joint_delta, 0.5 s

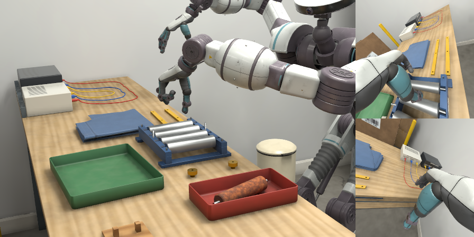R joints 98 135 -47 128 91 -69 51, 362 -651 236, 0 0 -100, 71 -70 0, 119, tips 21 -14 152, 30 130 154, 6 130 155. L joints 123 18 -74 87 93 -65 -7, 759 -191 127, -1 -7 -100, -25 97 -6, 41, tips 21 -12 152, 24 -92 137, 8 -55 93. Torso joints 290. Base. Camera 1782 1116 575, -60 -75 -29, -77 63 -4

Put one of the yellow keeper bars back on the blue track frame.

R501500501499501500499500t500500500 L557434432556322501882478t503483483i501508499m500500500 T499 B500500500
